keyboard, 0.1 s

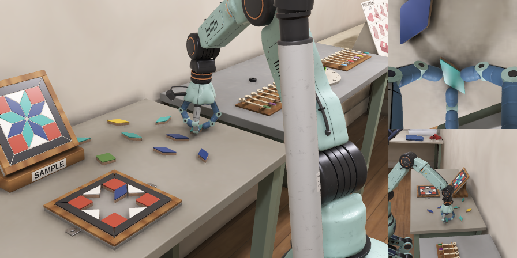R 40 590 1333, -1 100 1, 15 0 99, 28, tips 0 -24 132, 19 10 132, -19 10 132. Base. Camera 597, 2 40 91, 100 -5 0

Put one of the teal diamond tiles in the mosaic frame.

> x15
